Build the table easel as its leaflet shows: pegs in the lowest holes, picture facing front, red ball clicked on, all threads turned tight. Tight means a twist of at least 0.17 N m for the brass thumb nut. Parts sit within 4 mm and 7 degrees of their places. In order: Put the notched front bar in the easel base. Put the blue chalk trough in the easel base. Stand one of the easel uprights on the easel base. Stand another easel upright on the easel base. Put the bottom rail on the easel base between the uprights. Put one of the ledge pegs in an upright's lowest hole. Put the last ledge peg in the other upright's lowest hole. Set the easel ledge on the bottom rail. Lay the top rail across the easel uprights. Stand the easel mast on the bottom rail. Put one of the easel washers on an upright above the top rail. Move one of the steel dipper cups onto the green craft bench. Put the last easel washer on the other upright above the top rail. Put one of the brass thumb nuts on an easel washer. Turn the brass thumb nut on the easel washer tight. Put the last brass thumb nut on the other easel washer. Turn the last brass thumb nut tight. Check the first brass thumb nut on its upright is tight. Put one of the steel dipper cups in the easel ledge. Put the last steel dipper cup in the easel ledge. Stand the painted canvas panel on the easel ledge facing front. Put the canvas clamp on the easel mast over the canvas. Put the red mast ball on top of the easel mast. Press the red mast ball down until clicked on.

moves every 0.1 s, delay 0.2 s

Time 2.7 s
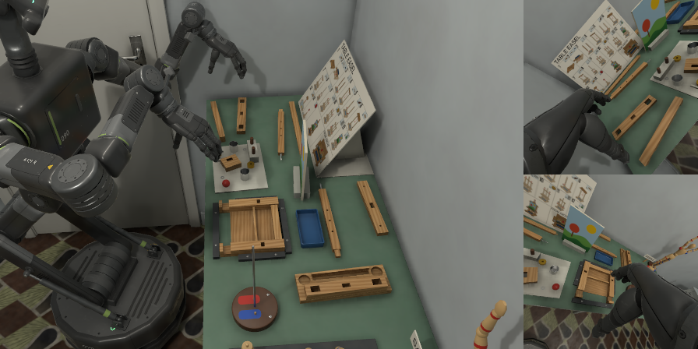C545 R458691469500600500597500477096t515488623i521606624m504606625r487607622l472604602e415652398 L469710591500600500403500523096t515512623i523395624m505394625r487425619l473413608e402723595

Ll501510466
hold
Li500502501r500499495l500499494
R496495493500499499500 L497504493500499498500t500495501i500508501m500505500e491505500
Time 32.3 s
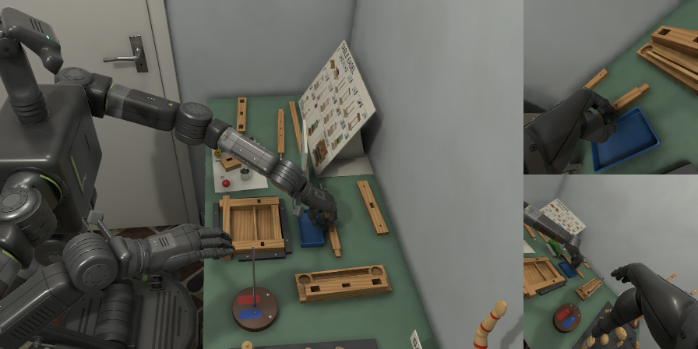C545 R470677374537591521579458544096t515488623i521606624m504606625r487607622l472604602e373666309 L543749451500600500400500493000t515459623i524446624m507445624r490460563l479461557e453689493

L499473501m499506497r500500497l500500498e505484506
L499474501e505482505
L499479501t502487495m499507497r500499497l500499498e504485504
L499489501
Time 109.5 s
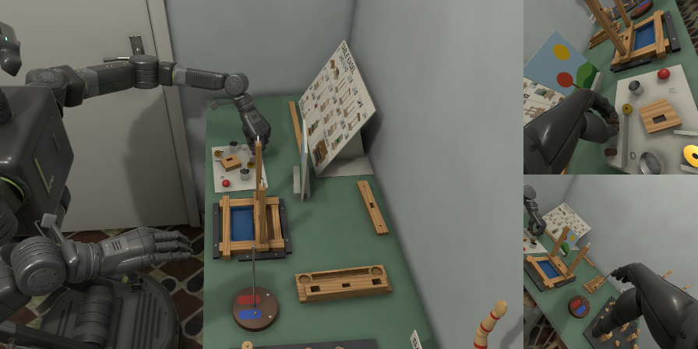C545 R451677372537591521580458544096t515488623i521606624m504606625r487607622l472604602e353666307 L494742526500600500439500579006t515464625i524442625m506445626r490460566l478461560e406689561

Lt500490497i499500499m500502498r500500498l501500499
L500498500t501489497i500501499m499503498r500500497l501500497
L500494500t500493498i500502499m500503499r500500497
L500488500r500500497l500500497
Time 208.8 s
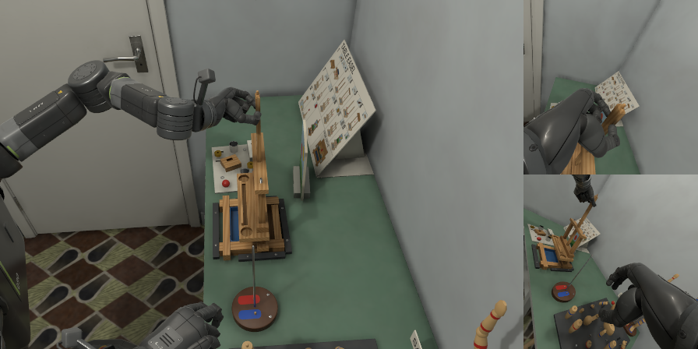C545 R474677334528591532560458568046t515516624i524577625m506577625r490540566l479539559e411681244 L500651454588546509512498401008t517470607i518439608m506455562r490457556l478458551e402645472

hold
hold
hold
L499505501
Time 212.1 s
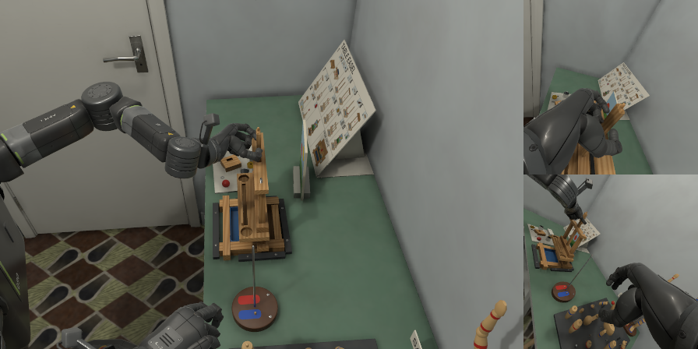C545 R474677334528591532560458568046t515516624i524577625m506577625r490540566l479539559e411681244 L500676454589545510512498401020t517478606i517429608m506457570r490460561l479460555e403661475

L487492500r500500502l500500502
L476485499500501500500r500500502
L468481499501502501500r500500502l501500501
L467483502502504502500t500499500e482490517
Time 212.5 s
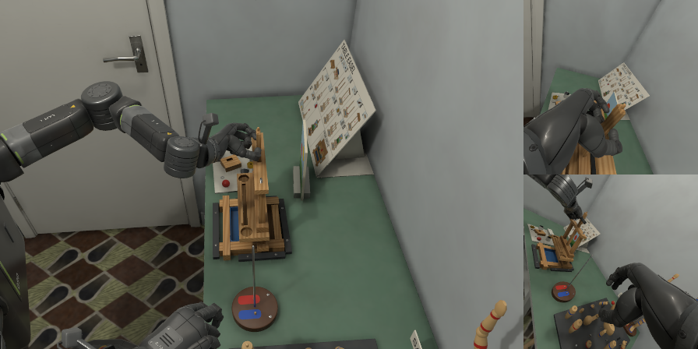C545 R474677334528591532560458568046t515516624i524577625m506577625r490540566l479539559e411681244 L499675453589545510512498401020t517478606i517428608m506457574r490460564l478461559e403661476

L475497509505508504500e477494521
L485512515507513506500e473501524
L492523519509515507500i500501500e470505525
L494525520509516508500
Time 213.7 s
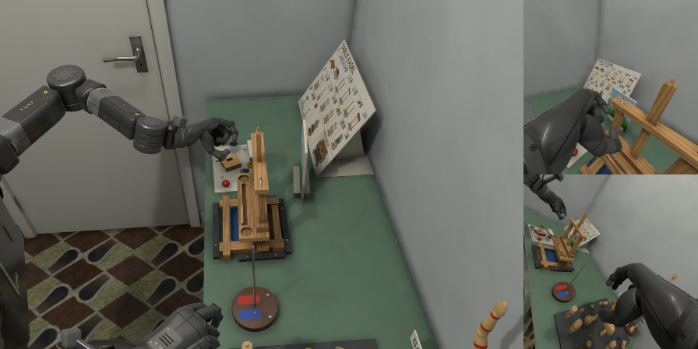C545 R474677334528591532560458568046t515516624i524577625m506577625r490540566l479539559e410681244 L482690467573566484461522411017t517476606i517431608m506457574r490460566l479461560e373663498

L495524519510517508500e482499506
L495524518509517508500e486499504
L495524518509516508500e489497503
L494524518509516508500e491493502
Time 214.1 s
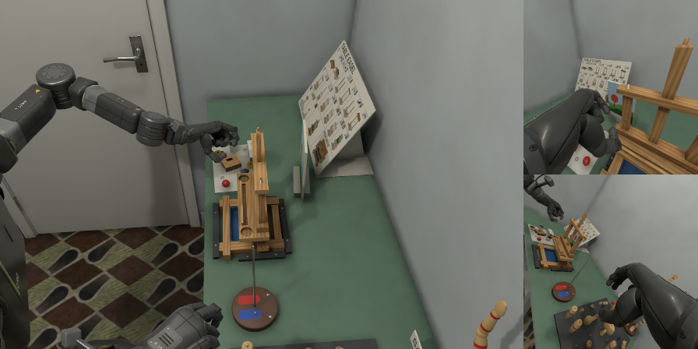C545 R474677334528591532560458568046t515516624i524577625m506577625r490540566l479539559e411681244 L479700474562576478440527425016t517475606i517431608m506457574r490460566l478461559e364663501

L495524517509516508500t500499500
L495525517509516508500i500501500
L495525517509516507500t500498500i500503499m500500499
L495524517510517507500t500499500i500501500m500499500
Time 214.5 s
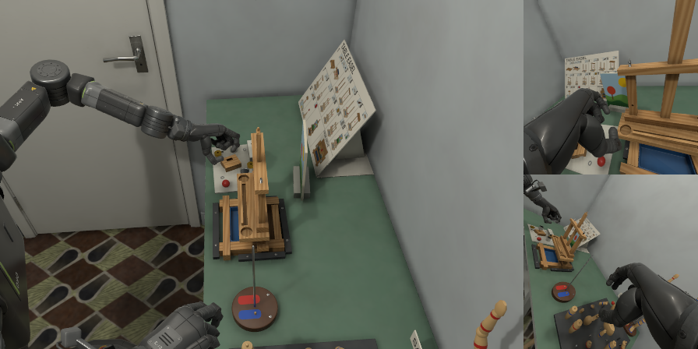C545 R474677334528591532560458568046t515516624i524577625m506577625r490540566l479539559e411681244 L477710481548584475422528444016t517475606i517432608m506457574r490460566l478461559e361661502

L495523516509516507500m500499500
Re500499500 L495520515509514507500m500500501e515481493
L496519515508512506500t500499500e512494496
L496518514508512506500e508508499
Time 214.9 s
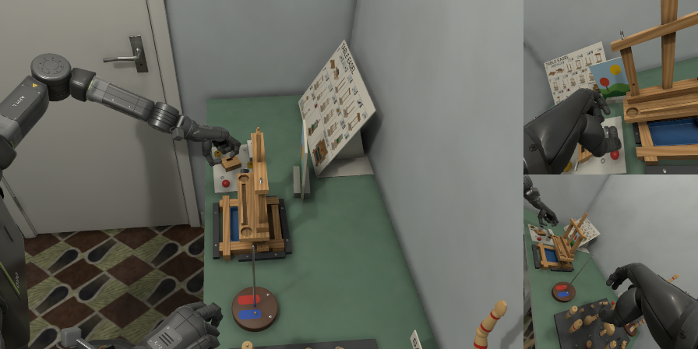C545 R474677335528591532560458568046t515516624i524577625m506577625r490540566l479539559e411681244 L475720487534591477409525466014t517473606i517433608m506456574r490460566l478461559e363655501

L496519513507513506500t501500500i500501500
L495521514508515507500
L494524515509516507500
L495525516510517508500t500499500
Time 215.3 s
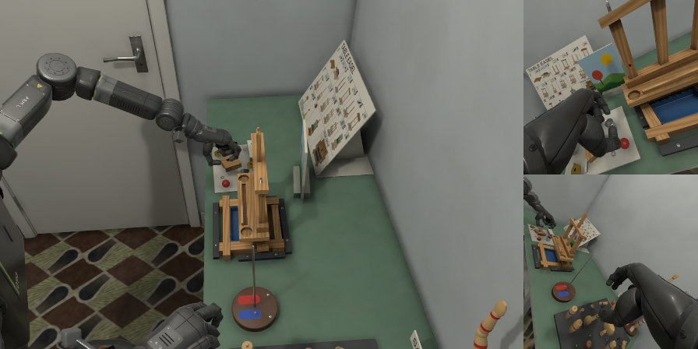C545 R474677334528591532560458568046t515516624i524577625m506577625r490540566l479539559e410680243 L473728493523596482403520484013t517473606i517433608m506456575r490460566l478461559e367657500

L495525515510517508500i500501500
L495526515509517507500
L494527515509516507500
L496528512507512506500
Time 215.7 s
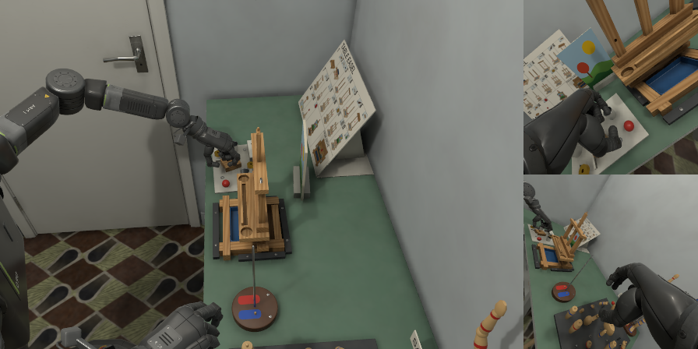C545 R474677335528591532560458568046t515516624i524577625m506577625r490540566l479539559e410681243 L470738499509599491401510507012t518472606i517434608m506456575r490460566l478461559e369668499

L497528508505508504500
L498520503
L499509501
hold
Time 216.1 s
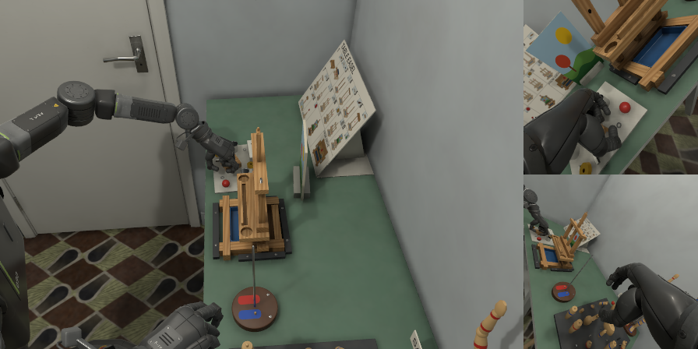C545 R474677334528591532560458568046t515516624i524577625m506577625r490540566l479539559e410681243 L468749504500600499403501524012t518472606i517434608m506456575r490460566l478461559e374676497

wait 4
L500499500
hold
hold
L500503500501501500500
L500507500
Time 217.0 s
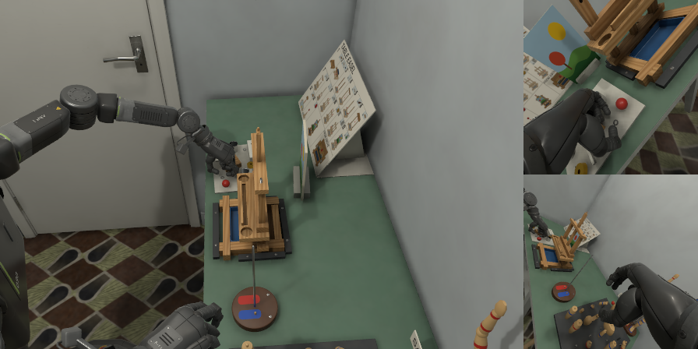C545 R474677334528591532560458568046t515516624i524577625m506577625r490540566l479539559e410681243 L468751504500600500403500525012t518472606i517434608m506456575r490460566l478461559e375677496

L500508500
L499507500
L499505500
L500503500e501499499
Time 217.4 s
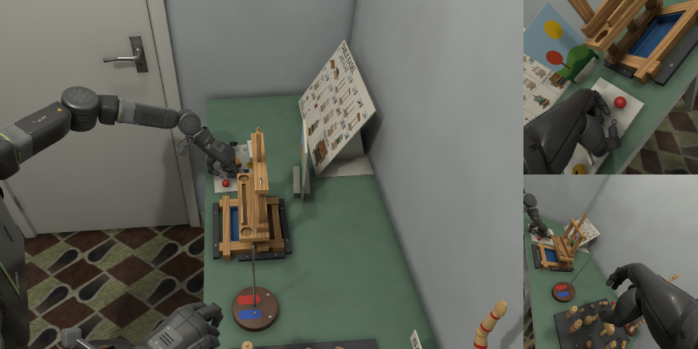C545 R474677334528591532560458568046t515516624i524577625m506577625r490540566l479539559e410681243 L469754504500600501403500526012t518472606i517434608m506456575r490460566l478461559e376679496

Le503498500
hold
L499501500
hold
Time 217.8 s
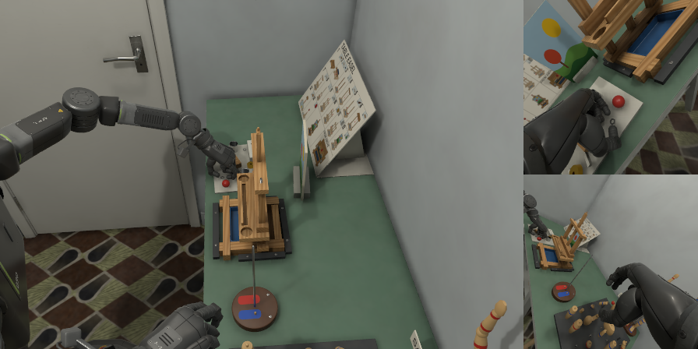C545 R474677334528591532560458568046t515516624i524577625m506577625r490540566l479539559e410681244 L469755504500600501403500526011t518472606i518435607m506456575r490460566l478461559e376679495

Li500499501
hold
L499500500
Lt500495500i500504501
hold
L499500500i501505500
Lt500498500i501505500
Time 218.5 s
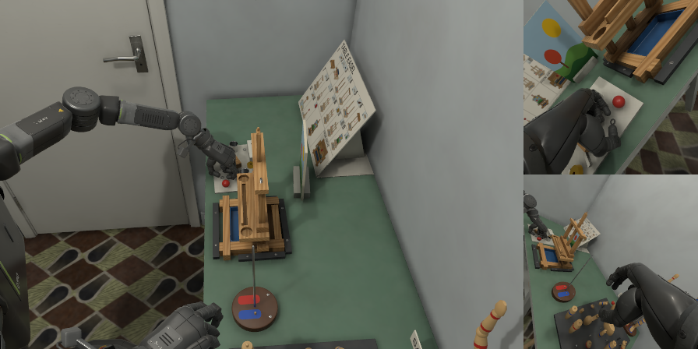C545 R474677334528591532560458568046t515516624i524577625m506577625r490540566l479539559e411681244 L469755504500600501403500526008t518469606i518437608m506456575r490460566l478461559e376679495

Li501505500
Lt500498500i500505500
Lt500497500i500505500
Lt500497500i500505500
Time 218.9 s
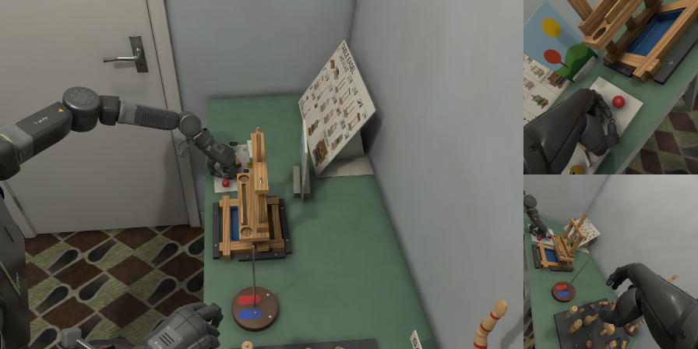C545 R474677334528591532560458568046t515516624i524577625m506577625r490540566l479539559e411681244 L469755504500600501403500526002t518466606i519443608m506456575r490460566l478461559e376679495

Lt500500499i500501499m500500499
Lt501497497i501503497m500500497r500499498l501499498
L499499501r500500497
L499495500t500496498i500504499m500500497r500500497l501500497
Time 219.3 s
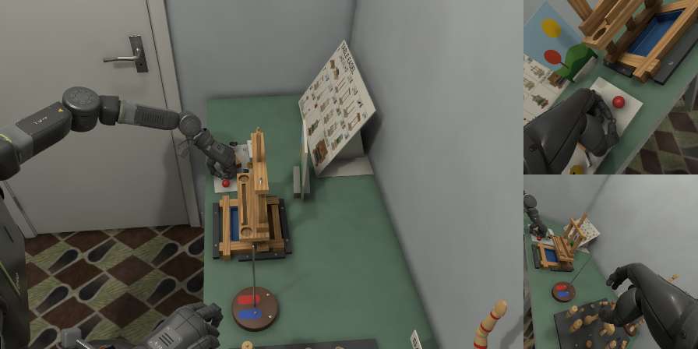C545 R474677334528591532560458568046t515516624i524577625m506577625r490540566l479539559e411681244 L469755504500600501403500526000t518466607i519445608m506457574r490460566l478461559e376678495

L499490500i500502500m500500497r500500497l500500498
L500488500i500502500m500500497r500500497l500500498
L500485500t500498502i500501502m500500504r500500504l500500503
L500480500t500497502
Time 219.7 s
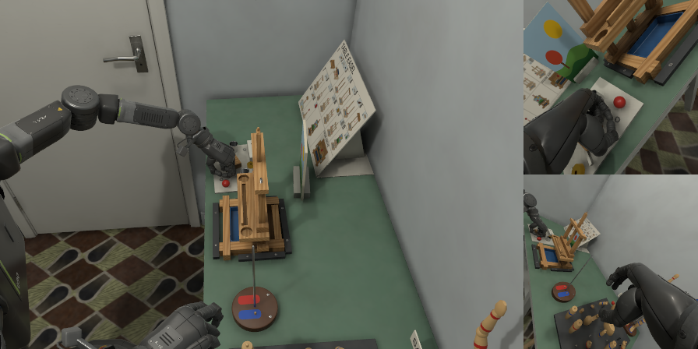C545 R474677335528591532560458568046t515516624i524577625m506577625r490540566l479539559e411681244 L468753504500600501403500526000t518462605i519448606m507456570r490460562l479460556e376678496

L499481500t500496501
L499488500t500498500i500501499
Lt500498499i500503498m500500499r500500499
Lt500498498m500500497r500500497l500500498
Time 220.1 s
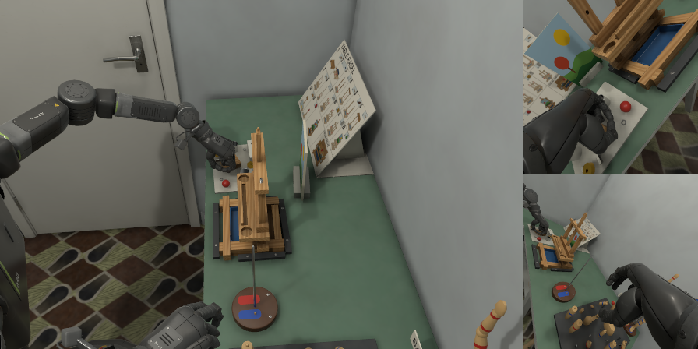C545 R474677334528591532560458568046t515516624i524577625m506577625r490540566l479539559e411681244 L468746504500600501403500526000t518460607i519448609m507457574r490460566l479461559e374674497

L500498500i501503498m500500497
L499492500m500500497r500500497l500500497
L499486500
L499482500t500502500i499498500m499500500r500499500l501500500
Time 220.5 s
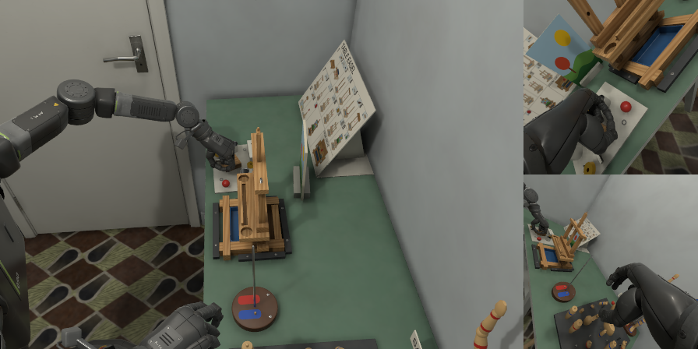C545 R474677335528591532560458568046t515516624i524577625m506577625r490540566l479539559e411681244 L468746504500600501403500526000t517460606i519449608m507457571r490460563l479460557e374674497

L499484500t500508501i499490500m500500503r500500502l500500502
L500489500t500510500i498486500m500500502r500499503l500501503
Lt500509500m500500502r500500502l500500502
L500499500m500500502r500500502l500500502
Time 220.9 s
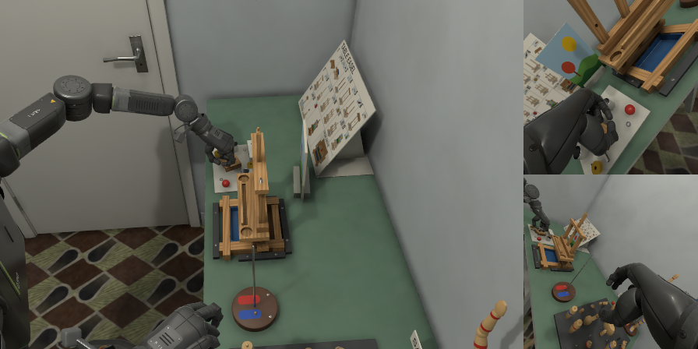C545 R474677334528591532560458568046t515516624i524577625m506577625r490540566l479539559e411681244 L468740504500600501403500526000t517465606i519443608m506457572r490460564l479461557e373671498

hold
hold
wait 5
L498511496500497500500
L497523493500494500500
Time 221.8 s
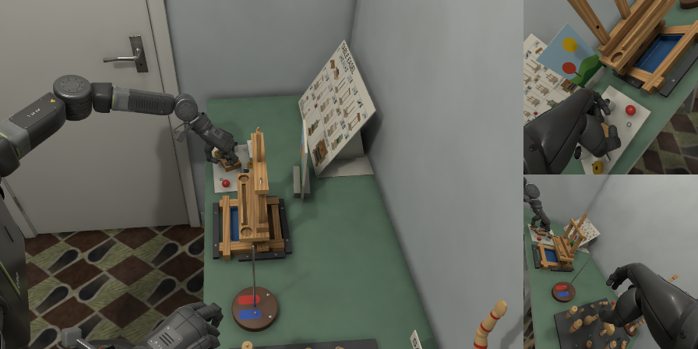C545 R474677334528591532560458568046t515516624i524577625m506577625r490540566l479539559e411681244 L468740504500600501403500526011t517472606i517434608m507457574r490460566l478461560e373671498

L496530493499495500500
L498526497499497500500
L499517499e503506498
hold
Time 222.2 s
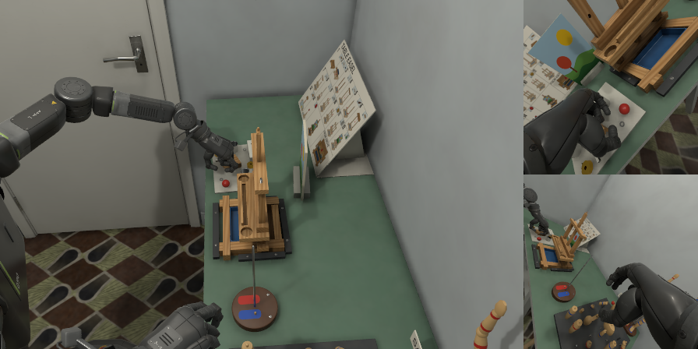C545 R474677334528591532560458568046t515516624i524577625m506577625r490540566l479539559e411681244 L468747502500600500402500521011t517472606i517434608m507457574r490460566l478461560e373673498

hold
hold
hold
L499503500
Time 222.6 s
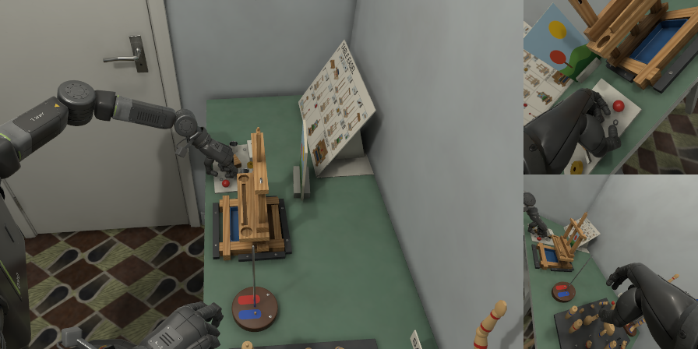C545 R474677334528591532560458568046t515516624i524577625m506577625r490540566l479539559e411681244 L468751502500600500402500520011t517472606i517434608m507457574r490460566l478461560e374675497

L498507500501499499500
L498509499
L499508500500500500500
L500505500
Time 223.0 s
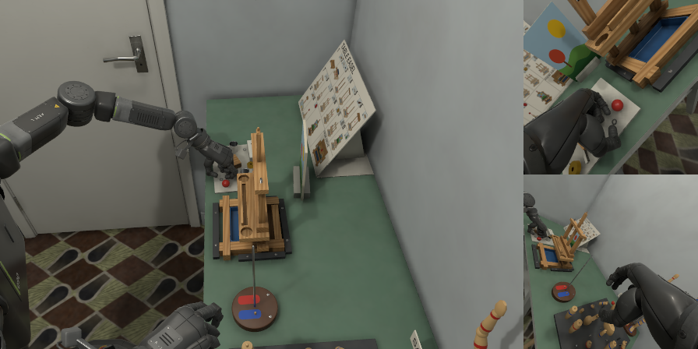C545 R474677334528591532560458568046t515516624i524577625m506577625r490540566l479539559e411681244 L467753502500600500402500519011t517472606i517434608m507457574r490460566l478461560e374675497

L500503500
hold
hold
L499500500
Lt500498500i500502501
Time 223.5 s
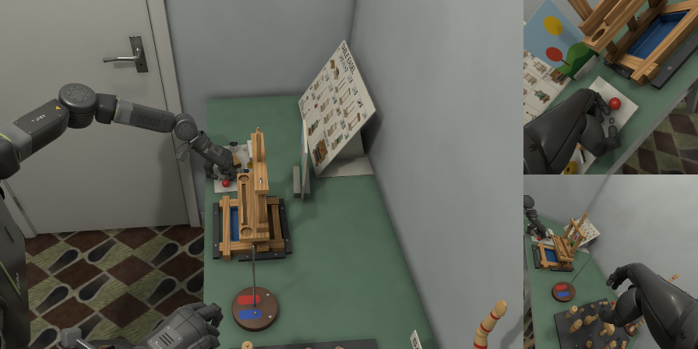C545 R474677334528591532560458568046t515516624i524577625m506577625r490540566l479539559e411681244 L467755502500600500402500520011t517472606i518435607m507457574r490460566l478461560e374677497

Lt500495500i500504500
Li500504500
Li500505500
hold
Lt500499500i500504500
Lt500498500i500504500
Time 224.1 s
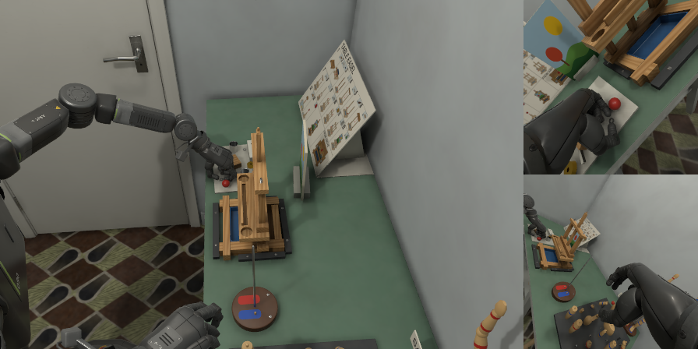C545 R474677334528591532560458568046t515516624i524577625m506577625r490540566l479539559e411681244 L467755502500600500402500520004t517467606i518439607m507457574r490460566l478461560e374677497

Lt500498500i500504500
Lt500497500i500504501
Lt500501500i500500501
Lt500499498i500502498m500500499r500500499l501500499
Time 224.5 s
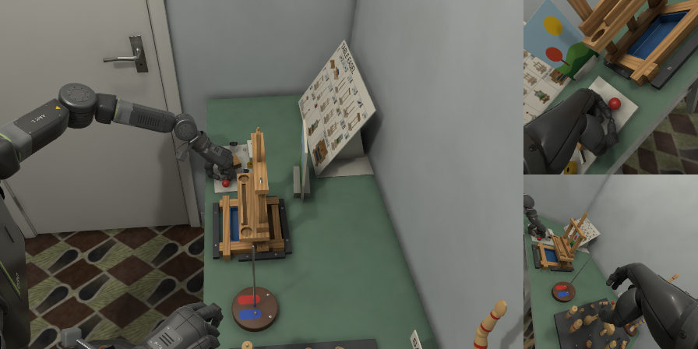C545 R474677334528591532560458568046t515516624i524577625m506577625r490540566l479539559e411681244 L467755502500600500402500520000t517465606i519443607m507457574r490460566l478461560e374677497

Lt501498498i501503498m500500497r500500497l501500497
L499499500t501496498i501504498
L500496500m500500497r500500497l501500497
L500493500i500503499m500500497r500500497
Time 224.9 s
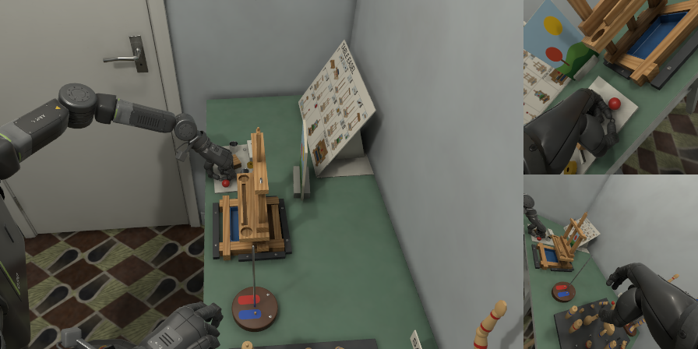C545 R474677334528591532560458568046t515516624i524577625m506577625r490540566l479539559e411681244 L467755502500600500402500520000t517465606i519444607m507457573r490459565l479461559e374677497

L500490500m500500497l500500498
L499488500m500500497r500500497l500500498
L499482500
L499479500t500497499m500499498r499499498l500499498
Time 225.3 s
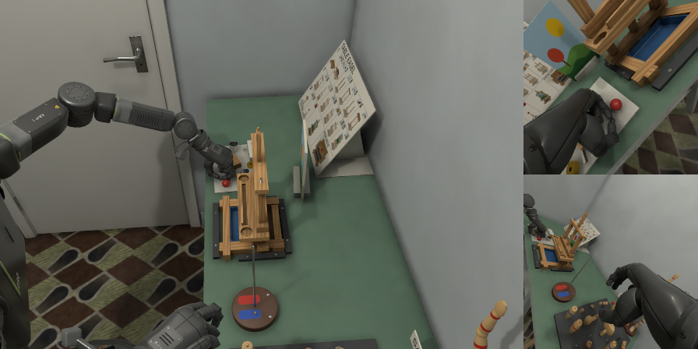C545 R474677334528591532560458568046t515516624i524577625m506577625r490540566l479539559e411681244 L467753502500600500402500520000t518465606i519444608m507456569r491460561l479461555e373676497

L500483501t500498499i501502499l500499499
Lm500500501r500499500l500499500
L500498500i500502499r500499501l500500501
hold
